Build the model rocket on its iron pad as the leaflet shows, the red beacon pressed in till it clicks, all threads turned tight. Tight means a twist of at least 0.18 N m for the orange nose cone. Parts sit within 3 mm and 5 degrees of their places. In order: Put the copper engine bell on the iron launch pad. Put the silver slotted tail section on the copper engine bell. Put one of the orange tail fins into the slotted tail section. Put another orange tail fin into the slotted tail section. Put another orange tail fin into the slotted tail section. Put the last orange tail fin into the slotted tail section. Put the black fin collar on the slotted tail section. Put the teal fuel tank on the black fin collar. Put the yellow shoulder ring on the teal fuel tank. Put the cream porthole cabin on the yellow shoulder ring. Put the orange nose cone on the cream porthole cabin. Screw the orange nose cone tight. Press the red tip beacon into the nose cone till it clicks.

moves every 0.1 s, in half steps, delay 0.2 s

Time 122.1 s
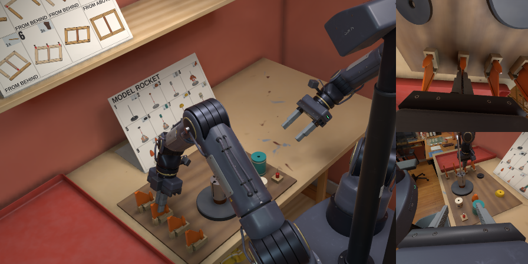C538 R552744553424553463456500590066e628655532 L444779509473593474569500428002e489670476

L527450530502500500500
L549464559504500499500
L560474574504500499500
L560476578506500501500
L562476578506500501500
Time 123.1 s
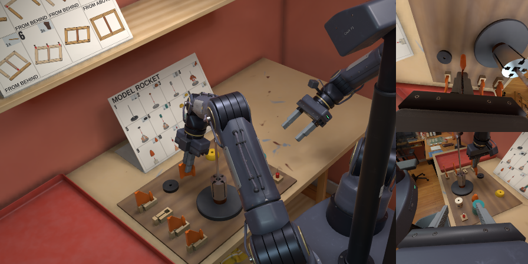C538 R552744553424553463456500590066e628655532 L468763539473594480570505428002e503671483

L593476500504500501500e539472488
L593478476504500501500e541458476
L589480458504500499500e541452466
L575486448
L539498448502500500500
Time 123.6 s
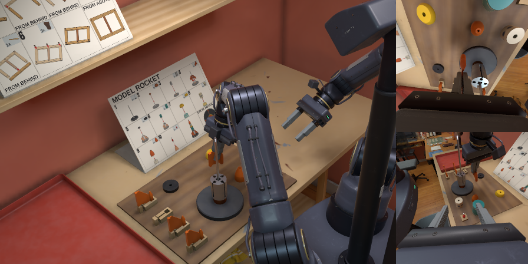C538 R552744553424553463456500590066e628655533 L493757541473595484569508429002e514666482

L503508455
L492508471
hold
hold
hold
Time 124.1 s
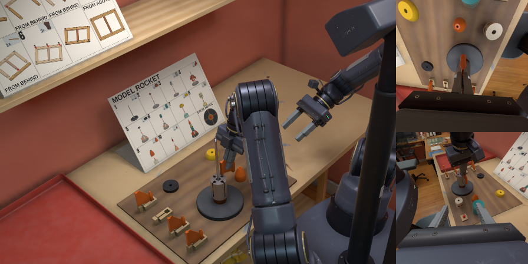C538 R551744553424553463456500590066e628655533 L499757531473595486570509429002e518658475

L499500496
L499502496500500498500
L499504496
L499504496
L499504494
L499502494
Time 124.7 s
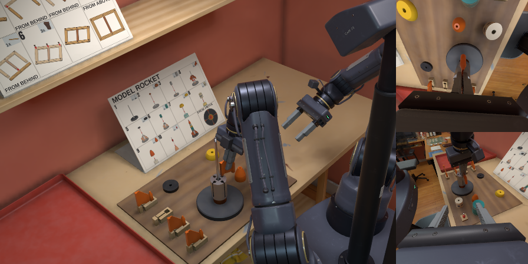C538 R552744553424553463456500590066e628655532 L499758531474595485570508429002e518658475

L499502492
L499502492
L499504494498500500500
L500502500494500501500
L502502502492500499500
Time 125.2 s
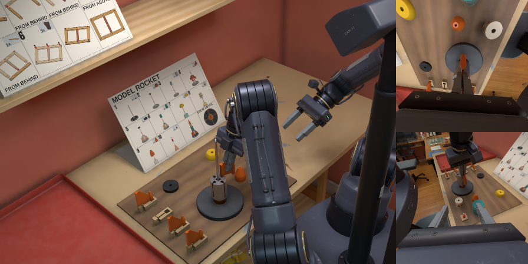C538 R552744553424553463456500590066e628655533 L499759530474595485570508429002e518658475

L502504500492500499500
L500502498
L500500498498500500500
hold
hold
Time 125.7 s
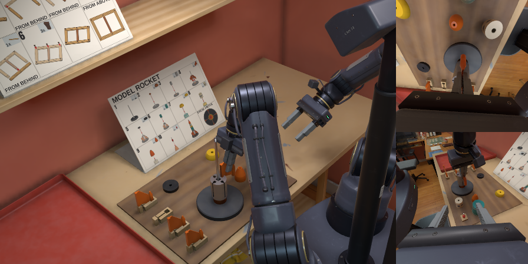C538 R552744553424553463456500590066e628655532 L499760531474594479570504428002e518661478

L500506498496500501500
L500514498490500501500
L500526498
L500538498496500501500
L500544498
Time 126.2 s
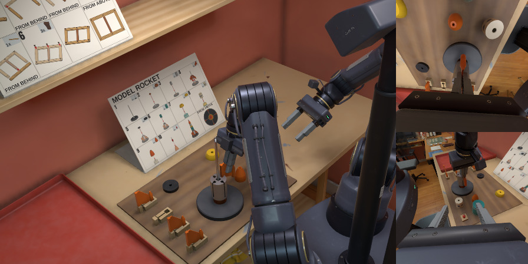C538 R552744553424553463456500590066e628655532 L499761531473593476570501428002e518663480

L500544498
L500536498
L499524496
L500512498
hold
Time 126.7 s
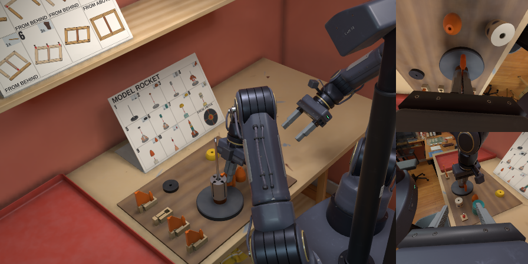C538 R552744553424553463456500590066e628655532 L499772531473593474570500428002e519669485

hold
L500500498500500498515
hold
hold
hold
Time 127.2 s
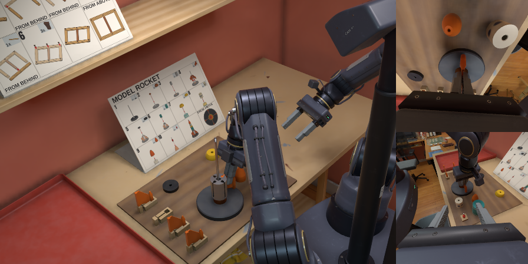C538 R552744553424553463456500590066e628655532 L499774531473593473570499428002e519670486

hold
hold
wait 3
L509468505
L518438511
L527424502
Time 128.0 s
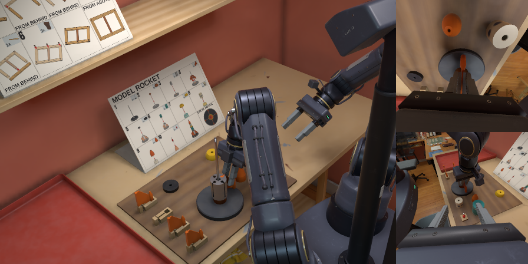C538 R552744553424553463456500590066e628655532 L499774531474593473570499428017e518670486

L527434480
L526462442
L523496408e503448449
L517510394e500452447
L508512394e500458447
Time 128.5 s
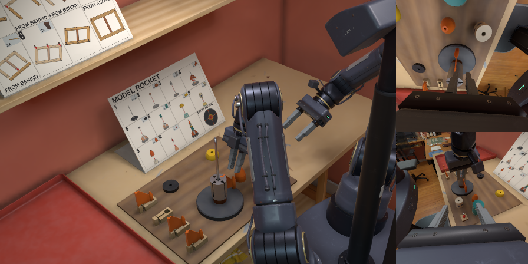C538 R552744553424553463456500590066e628655532 L505759527474593474570499428017e522660478

L486514395e491464451
L465514400500500500504e479470455
L439514416e468480464
L421514431500500500507e462488473
L409514443e455496480
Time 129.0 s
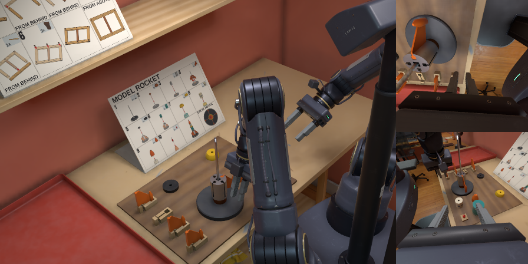C538 R552744553424553463456500590066e628655533 L504763500474593474570500428017e520649464

L406512453500500502508e453500485
L411510461e458504488
L429508470500500500500
L459504482
L485500492
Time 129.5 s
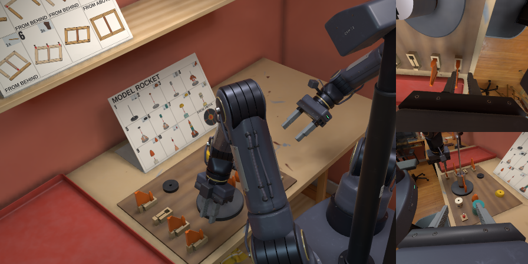C538 R551744553424553463456500590066e628655533 L481767485473593474570500428026e508648458

hold
hold
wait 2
L502500500
hold
hold
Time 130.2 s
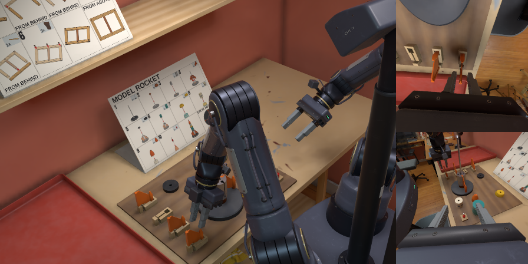C538 R552744553424553463456500590066e628655533 L475767483473593474570500428026e505648457

L500498498
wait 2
L490528489
L483556482500500500488
L483556482
L488538488
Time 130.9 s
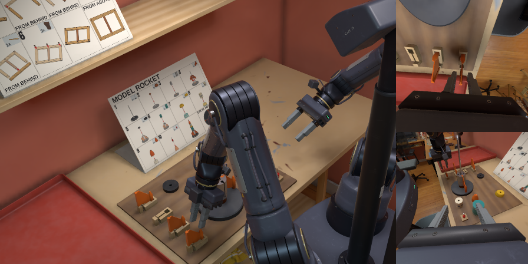C538 R552744553424553463456500590066e628655533 L474770483473593474570500428026e505649459

L495518491
hold
L500500498
L500500498500500500486
hold
